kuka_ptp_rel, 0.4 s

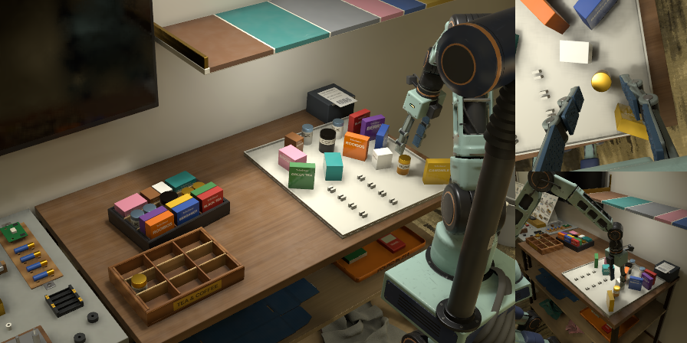R joints 32 29 -8 101 15 43 -48, 467 -307 113, 18 0 -98, -1 -100 0, 59. Torso joints 251. Base. Camera -628 1072 1163, 66 -50 -56, -59 -81 3

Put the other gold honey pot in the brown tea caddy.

PTP_REL {A1 0.28, A2 2.59, A3 0.65, A4 0.32, A5 0.73, A6 -2.91, A7 -0.60}
